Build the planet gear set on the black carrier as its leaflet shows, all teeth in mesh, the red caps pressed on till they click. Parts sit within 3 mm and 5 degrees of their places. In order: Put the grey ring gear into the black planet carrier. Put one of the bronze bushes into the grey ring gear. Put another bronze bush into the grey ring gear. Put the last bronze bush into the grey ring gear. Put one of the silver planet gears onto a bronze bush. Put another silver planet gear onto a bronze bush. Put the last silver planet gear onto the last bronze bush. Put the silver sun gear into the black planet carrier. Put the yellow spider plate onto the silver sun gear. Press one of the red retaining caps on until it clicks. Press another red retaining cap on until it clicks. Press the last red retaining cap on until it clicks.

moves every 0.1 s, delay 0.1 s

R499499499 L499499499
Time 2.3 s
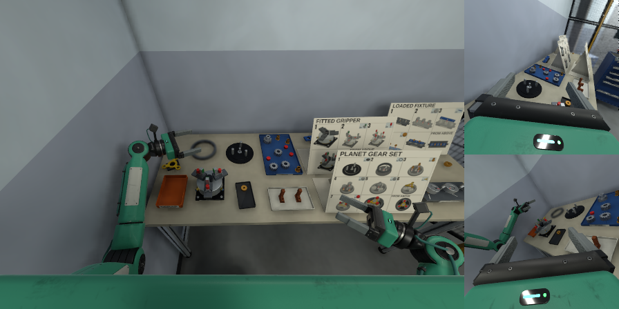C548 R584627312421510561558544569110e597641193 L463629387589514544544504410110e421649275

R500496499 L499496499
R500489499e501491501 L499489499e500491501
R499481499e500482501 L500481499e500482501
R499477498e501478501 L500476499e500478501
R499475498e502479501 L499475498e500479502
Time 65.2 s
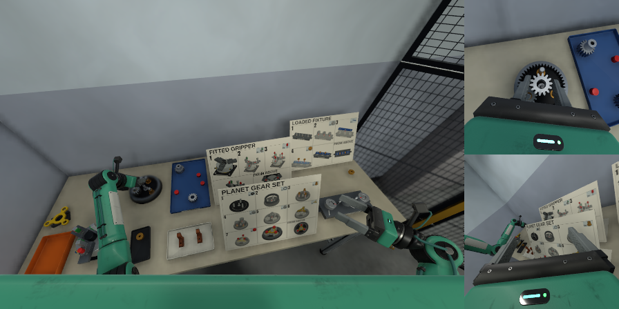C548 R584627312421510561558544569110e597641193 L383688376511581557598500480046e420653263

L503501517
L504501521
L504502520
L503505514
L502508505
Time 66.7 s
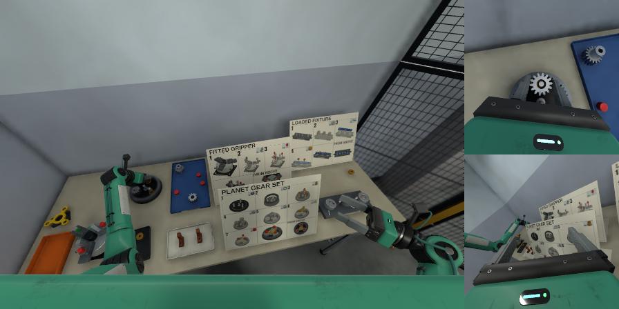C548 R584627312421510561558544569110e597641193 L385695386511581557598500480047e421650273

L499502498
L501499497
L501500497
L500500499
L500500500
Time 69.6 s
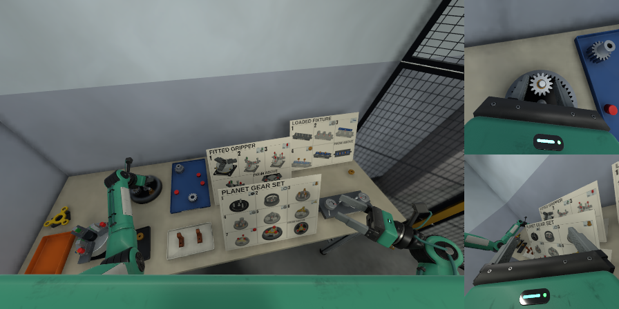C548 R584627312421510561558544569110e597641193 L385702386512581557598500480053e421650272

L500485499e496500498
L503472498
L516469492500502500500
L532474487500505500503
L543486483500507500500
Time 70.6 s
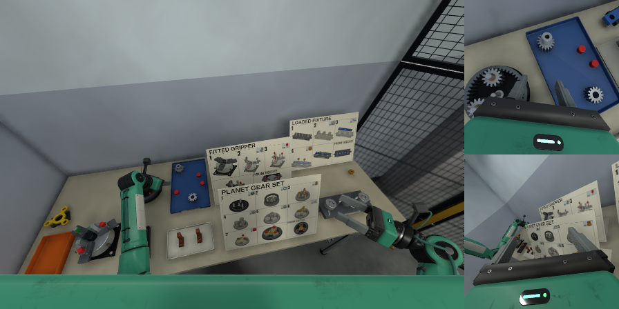C548 R584627312421510561558544569110e597641193 L419691373523581553592500461060e435656256

L549505480500509500500
L549505480499509500500
L549506480499510500500e516501481
L547506480500509500500e514501481
L535510485500506500500e511500486
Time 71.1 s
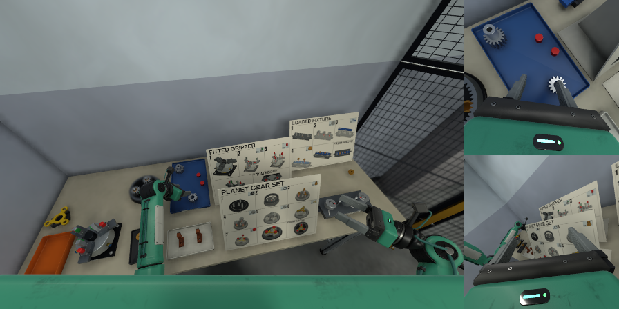C548 R583627312421510561558544569110e597641193 L448695361532582548583500445063e445658245

L521514490500504499503
L510510495
hold
hold
hold
hold
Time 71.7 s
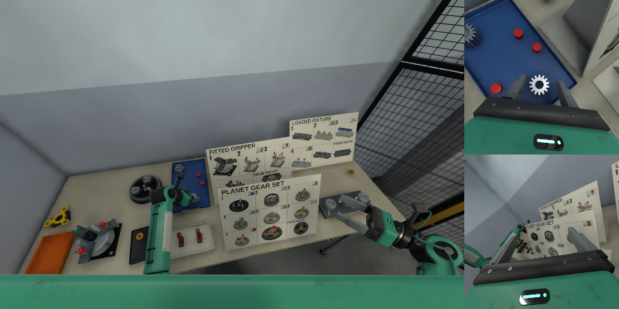C548 R583627312421510561558544569110e597641193 L452698359533582547582500443066e447658242

hold
hold
hold
L498500499
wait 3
L499503500500493500494
L498507500500487500500
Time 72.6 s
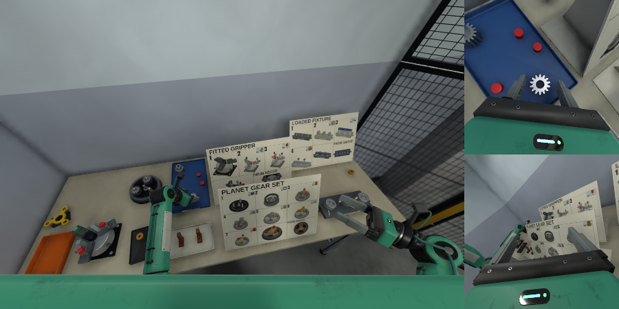C548 R583627312421510561558544569110e597641193 L452699360533582547583500444066e448657242

L499510500500489500500
L499512499
L499508499500498500500
hold
L499500499
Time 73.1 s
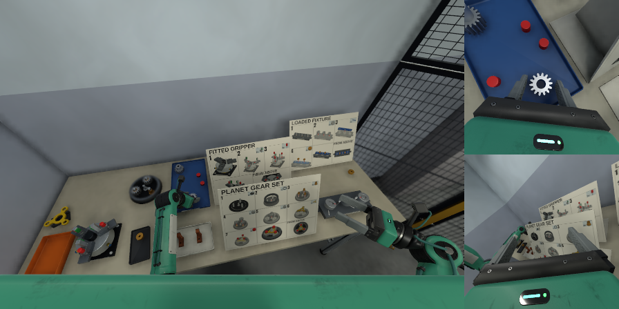C548 R583627312421510561558544569110e597641193 L451704360526582551589500455060e453657241

hold
L499499499500500500460
L499499499500500500460
L499499499500500500460
L499499499500500500490
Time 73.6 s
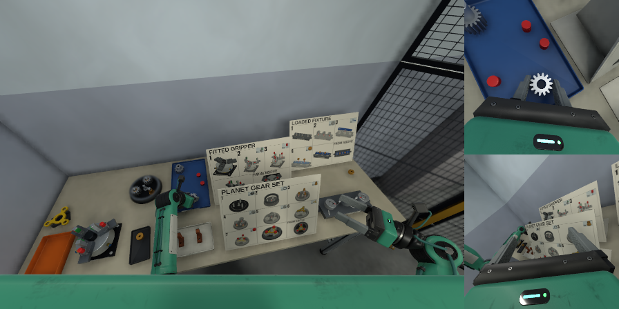C548 R583627312421510561558544569110e597641193 L451704360526582551589500455047e453657241

L499499499500500500490
L499499499500500500490
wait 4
L490489499500497500500
L478479499500493500500
L465479499501488500500e498500500
L454482499501483500500e498501502
L448484499500481500500e499500505
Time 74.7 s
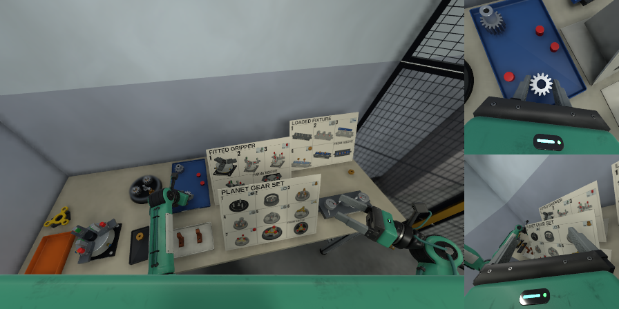C548 R583627312421510561558544569110e597641193 L440697360518582554595500468047e452657241

L448485499500481500500e499500508
L449485499500481500500e499499509
L449485498500481500500e499500512
L449484498501481500500e498499514
L450486498501482500500e496499515
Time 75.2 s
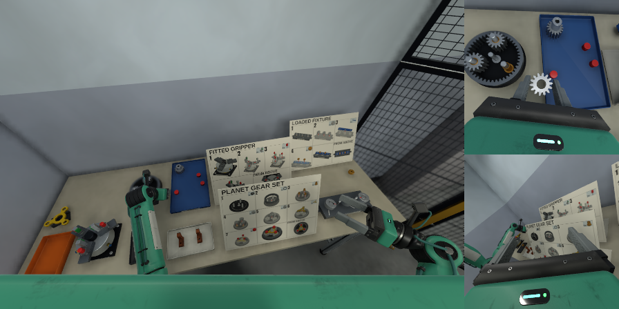C548 R583627312421510561558544569110e597641193 L412689359498582557600499504047e452657246

L460495498500486501500e495499512
L472503498500490501500e495500508
L486504498500495500500
hold
hold
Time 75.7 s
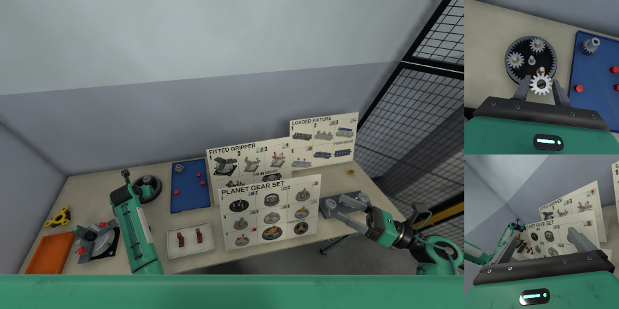C548 R584627312421510561558544569110e597641193 L396688359487582556597500523047e450657250

hold
hold
L497500508500499500500
L495501517
L494501521500499500500e502495524
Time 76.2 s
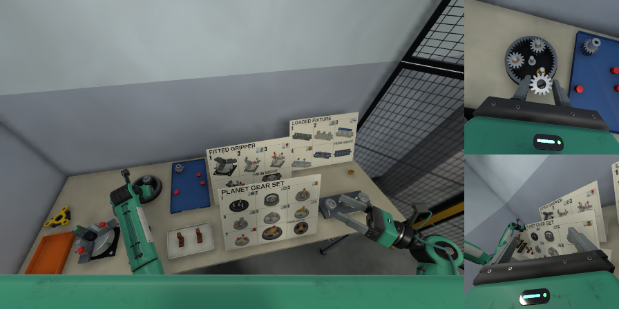C548 R583627312421510561558544569110e597641193 L396688362486582555597500524047e449656254

L494502520500498500500e509494527
L497505513e507495518
L499509504e502498505
L499510499
L499510499
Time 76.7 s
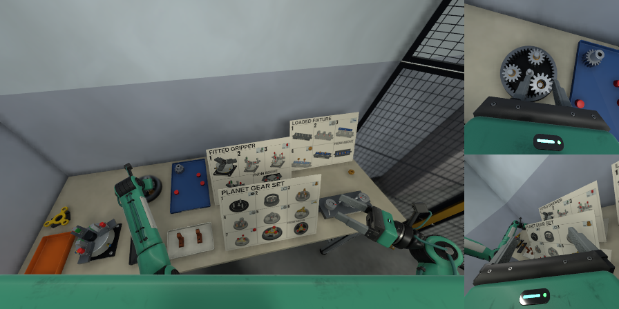C548 R583627312421510561558544569110e597641193 L394693369485582555597500526047e451654261

L499508500
L499505501
L499502499
L500500495
L501501496
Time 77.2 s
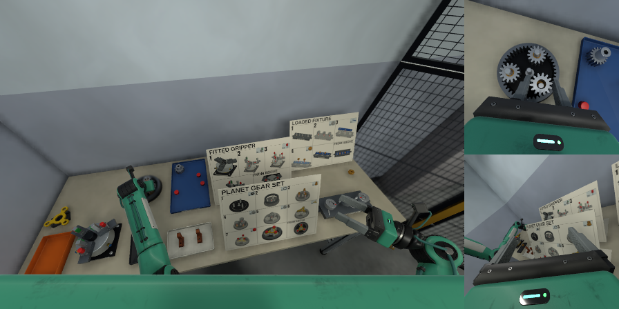C548 R583628312421510561558544569110e597641193 L394696369485582555597500526047e451654261

L502501501
L500501501
L497502499
L498502498
L501502497
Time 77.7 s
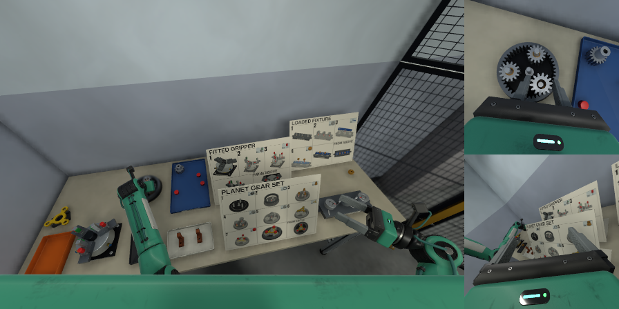C548 R583628312421510561558544569110e597641193 L393696369485582555597500526047e451654261

L501500498
L499500499
L499500499
hold
hold
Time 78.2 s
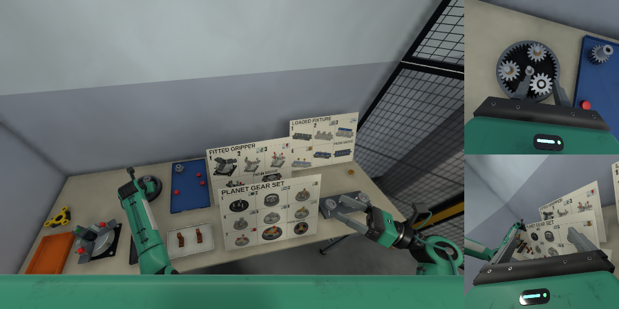C548 R583627312421510561558544569110e597641193 L394697369485582555597500526047e451654261

L499499500
L499501500
L500502499
L500503499
L500504499
L499505499
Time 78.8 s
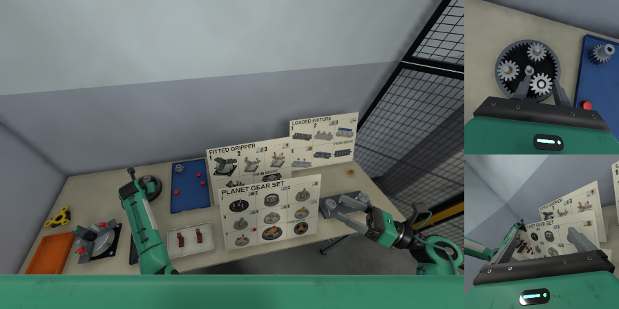C548 R583627312421510561558544569110e597641193 L394699369485582555597500526047e451654261

L499505498
L500504499
L500504499
L500504499
hold
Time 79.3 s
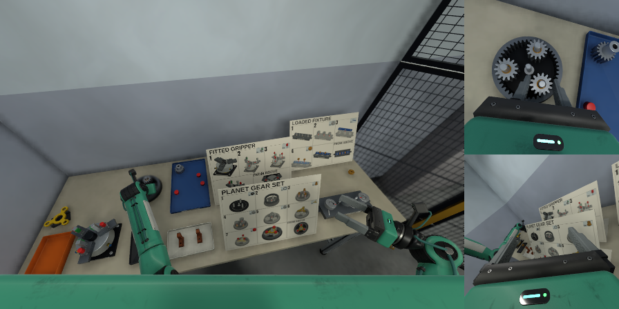C548 R583627312421510561558544569110e597641193 L394702369485582555597500526047e451654261

hold
hold
L499502499500500500510
L499501499500500500506
hold
hold
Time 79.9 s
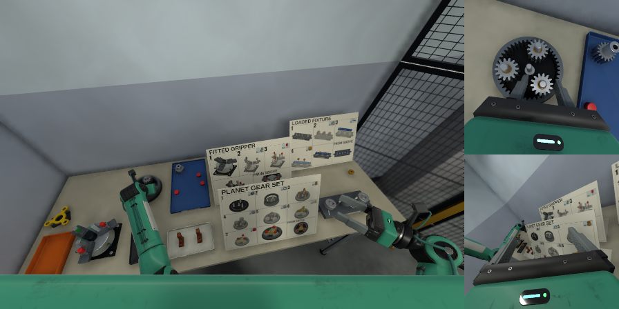C548 R583628312421510561558544569110e597641193 L394702370486582556597499526053e451655261

hold
hold
L500487499e499501500
L502473501500501500500e500500502
L509468511500505501500e499498509
L517474520500509500500
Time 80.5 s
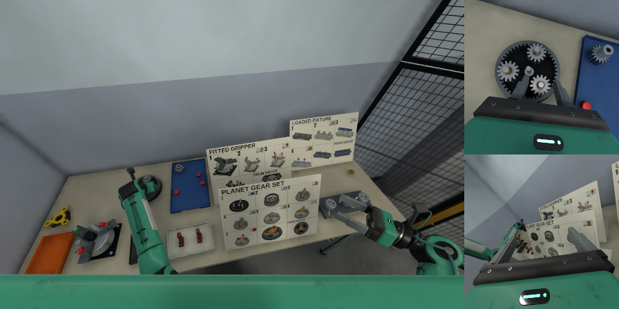C548 R584627312421510561558544569110e597641193 L396693372487582556597500522053e451654262

L522484527501513500500
L524495530501516500500
L526499531501518500500
L526500531501518500497
L526500530501518500500e483493521
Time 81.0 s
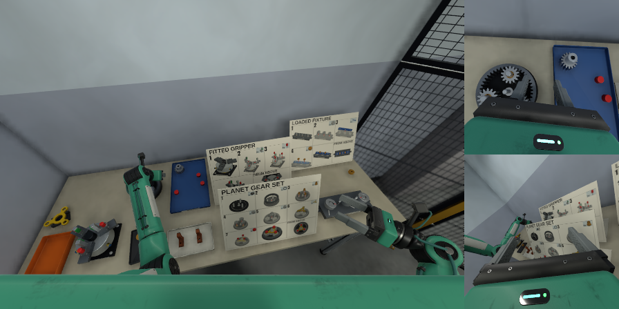C548 R584627312421510561558544569110e597641193 L408689386502581558600500496053e445652272

L526500530501518499500
L525500530501518499500
L525500529501517500500
L519506522501513500500
L513511514501509499500
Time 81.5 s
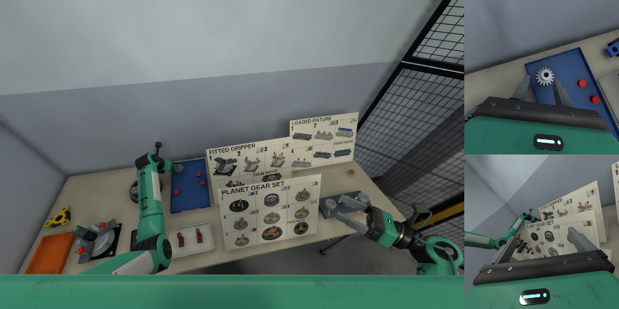C548 R583627312421510561558544569110e597641192 L423691404522580555593500462050e439646285

L506508506
L501501501500501500500
hold
hold
L499508499500500500495
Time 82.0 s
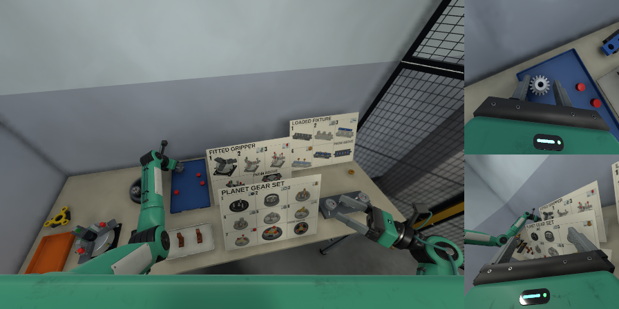C548 R583627312421510561558544569110e597641193 L425693406525580554591500458050e438645287

L499516499
L499517499
L499514499
L499508499
hold
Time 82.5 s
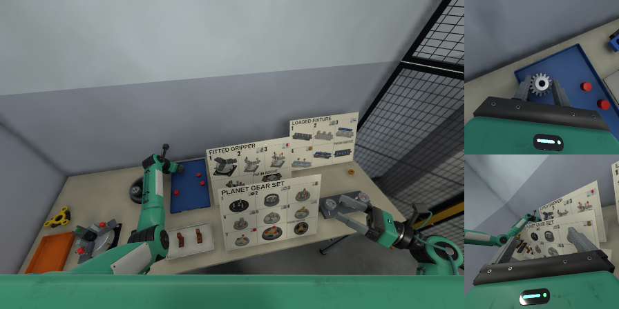C548 R584627312421510561558544569110e597641193 L425701406525580554591500458045e437644288

hold
L500499498500500500460
L500499498500500500460
L500499499500500500468
hold
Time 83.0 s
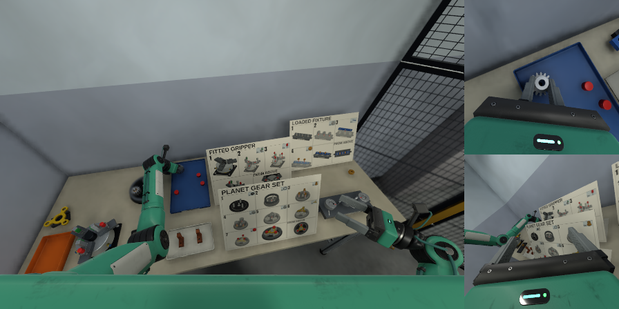C548 R584627312421510561558544569110e597641193 L425701406525580554591500458028e437645288

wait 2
L497485497
L493472493501499500500
L482469483501497500500
L472473471501495500500e493512477
L465478465501493500500
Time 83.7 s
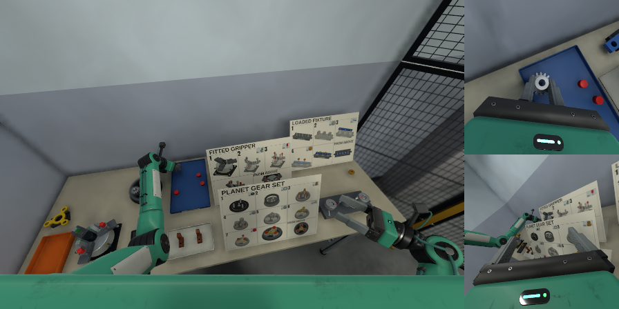C548 R583627312421510561558544569110e596641192 L418690398522580555593500463028e436648280

L464483465500493499500
L464486465500493499500
L464487465500493500500
L464486465500493500500
L463486464501493500500
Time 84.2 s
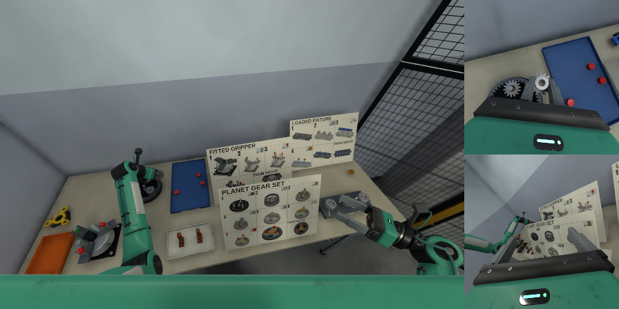C548 R584627312421510561558544569110e597641193 L400683381516580557597500474028e433653267

L463488464501493500500e488506477
L466493467500494500500
L476506477
L488517487
L496513495500499500500
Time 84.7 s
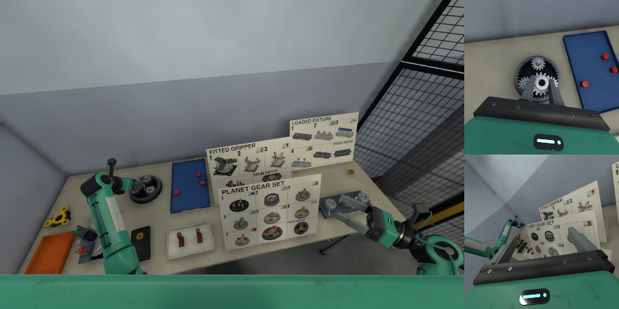C548 R584627312421510561558543569110e597641193 L384682366510580559599500483028e429656258

L499503498
hold
hold
L500498498501500500500
hold
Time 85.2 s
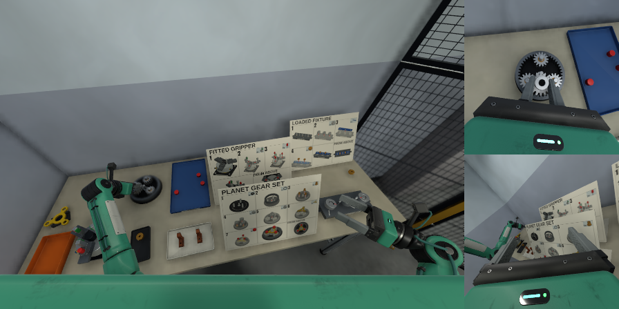C548 R584627312421510561558544569110e597641193 L383685365510580559599500484028e429656257

L501499504
L503499513
L503500518
L503501519
L502503513
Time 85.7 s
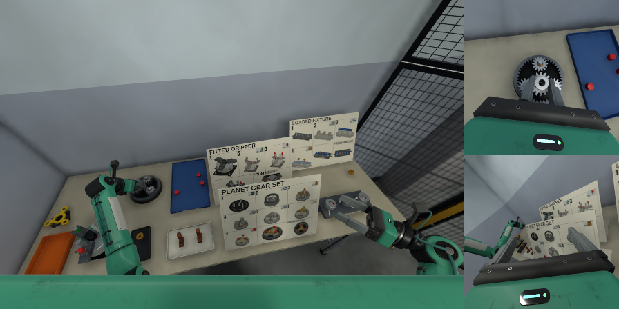C548 R584627312421510561558544569110e597641193 L384686371510580559599500484028e429654263

L501504505
L500506500
L500506498
L500506498
L500507499
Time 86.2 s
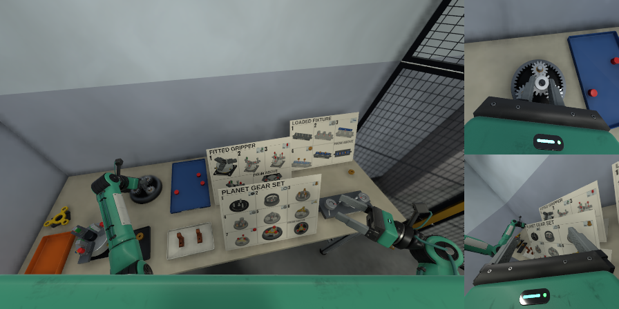C548 R584627312421510561558543569110e597641193 L385690374510580559599500484028e429654264

L500505499
hold
hold
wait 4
L501498498
hold
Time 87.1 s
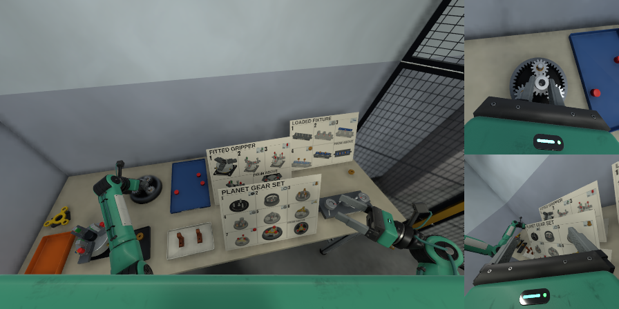C548 R584627312421510561558544569110e597641193 L385692374510580559599500484028e429654264

hold
L500499499500498500500
L500500499500497500500
L500500499500500500500
L500500499501503500500
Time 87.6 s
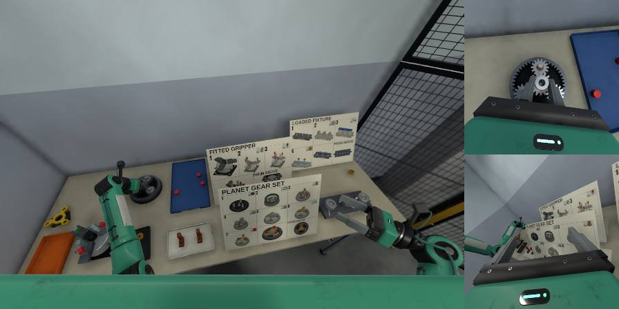C548 R584627312421510561558544569110e597641193 L385692374508580559599500486028e430654264

L500500499501504500500
L500500498500504500500
L500500498500501500500e495500499
L500500499500497500500
hold
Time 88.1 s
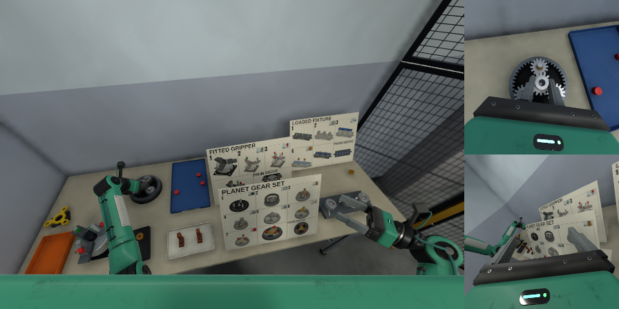C548 R584627312421510561558544569110e597641193 L385694374511580559598500482028e429654263

hold
hold
L500505499
L500512499
L500512499
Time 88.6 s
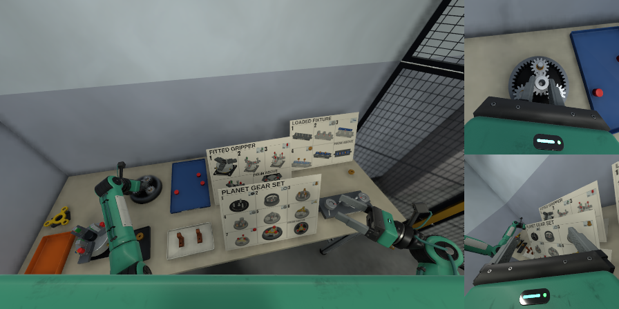C548 R584627312421510561558544569110e597641193 L385697374510580559599500484027e429654264

L500508499
L500503498
hold
hold
L500502499499500500510
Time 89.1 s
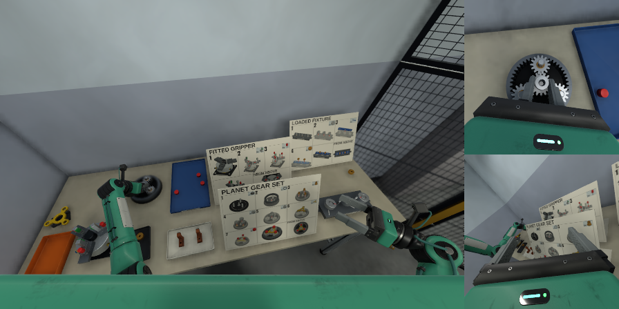C548 R583627312421510561558544569110e597641193 L385698375510580560599500484027e429654264

L500501499499500500509
L500500499
hold
hold
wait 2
L500499499
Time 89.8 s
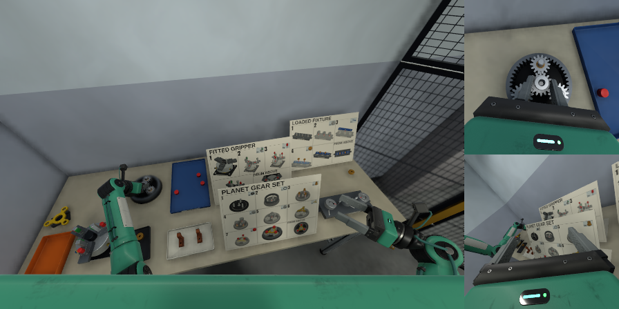C548 R584627312421510561558544569110e597641193 L385698374510580559599500484036e429654264

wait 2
L497484497
L491470495500499500507
L475472488500495500500
L460482481500491500511e485500494
L451492477501489500500e483499492
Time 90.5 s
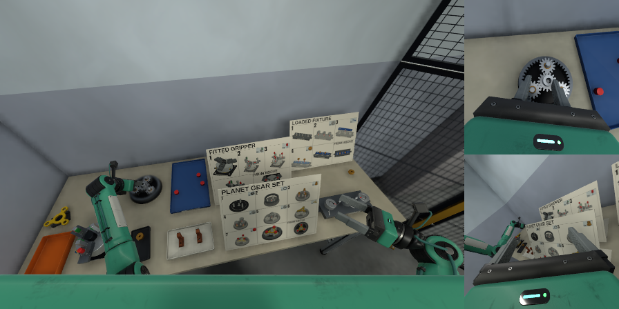C548 R583627312421510561558544569110e597641193 L375688370505580559600500491053e425654262

L447498476501488500508e484499494
L447502476500487500500e484498495
L448502476500487500509e483498496
L448501475500487500500e483497497
L448501475500487500508e483496498
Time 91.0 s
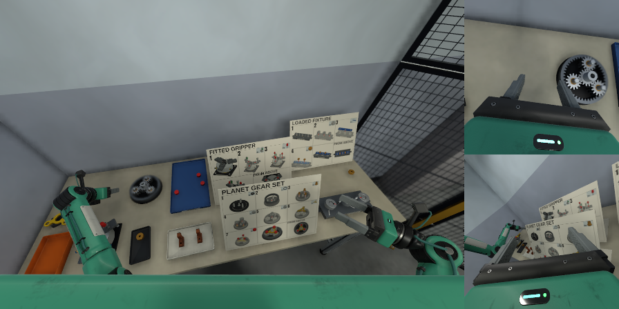C548 R584627312421510561558544569110e597641193 L346688357491580560599500515070e416653259

L448501475500487500500e482495499
L448501475500487500509e480495500
L449501475500487501500e480494501
L449500475500487501508e479492502
L449500475500487500500e477491502
